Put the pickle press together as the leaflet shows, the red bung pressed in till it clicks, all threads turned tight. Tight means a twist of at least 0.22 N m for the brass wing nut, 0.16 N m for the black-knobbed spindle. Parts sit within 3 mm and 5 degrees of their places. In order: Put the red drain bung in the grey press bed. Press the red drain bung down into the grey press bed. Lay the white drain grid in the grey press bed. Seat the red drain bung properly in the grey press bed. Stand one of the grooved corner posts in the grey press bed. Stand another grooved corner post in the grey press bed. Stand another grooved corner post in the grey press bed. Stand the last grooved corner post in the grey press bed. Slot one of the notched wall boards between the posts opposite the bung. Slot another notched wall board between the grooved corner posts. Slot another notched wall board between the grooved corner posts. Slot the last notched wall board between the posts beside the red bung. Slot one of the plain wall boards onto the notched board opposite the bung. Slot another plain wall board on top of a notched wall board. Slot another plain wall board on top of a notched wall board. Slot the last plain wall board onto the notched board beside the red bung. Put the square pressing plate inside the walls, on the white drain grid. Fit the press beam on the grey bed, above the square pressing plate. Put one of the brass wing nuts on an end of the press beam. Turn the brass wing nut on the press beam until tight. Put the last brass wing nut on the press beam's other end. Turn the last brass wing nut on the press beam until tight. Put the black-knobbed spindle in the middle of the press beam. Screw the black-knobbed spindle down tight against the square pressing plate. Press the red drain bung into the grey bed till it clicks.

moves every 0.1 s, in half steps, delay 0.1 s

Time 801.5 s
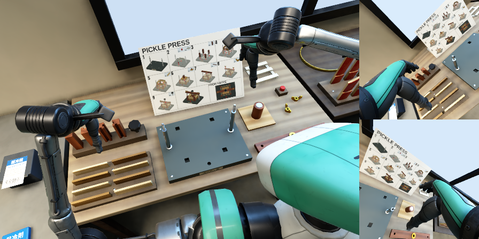C554 R547615377500600499494501600096t515488623i521606624m504606625r487607622l472604602e627594335 L441620333500600500507500400096t515512623i521394624m504394625r487393622l472396602e438639261

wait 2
Li501500500r500511501l500502501
Li502500500m501500500r500542494l502524507
Li502500500m502500500r502563467l506554496
Lr503549448l507560468
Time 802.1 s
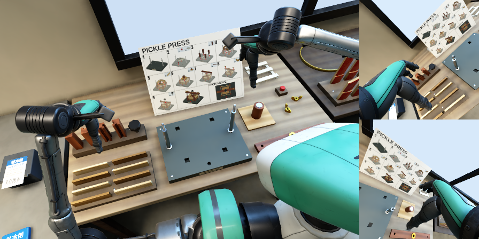C554 R547615377500600499494501600096t515488623i521606624m504606625r487607622l472604602e627594335 L441620333500600500507500400096t515512623i523395624m505394625r487425619l473413608e438639261

Ll505536455
Ll501509466
Ll500499485
Lr500499495
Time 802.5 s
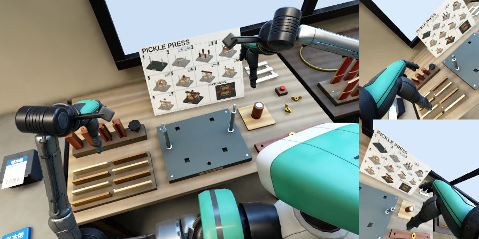C554 R547615377500600499494501600096t515488623i521606624m504606625r487607622l472604602e627594335 L441620333500600500507500400096t515512623i523394624m506394625r490461571l479462563e438639261

Ll500500497
Ri501500500r500489501l500498501
Ri502500500m501500500r500458494l502476507
Rm502500500r502437467l506446496
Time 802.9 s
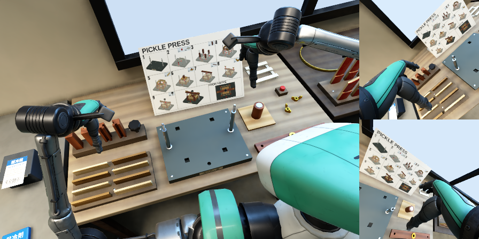C554 R547615377500600499494501600096t515488623i522605624m504606625r487598623l472602604e627594335 L441620333500600500507500400096t515512623i523394624m506394625r490460566l478461560e438639261

Rm502500500r503451448l507440467
Ri501500500l505464455
Rl501491466
Rl500501485
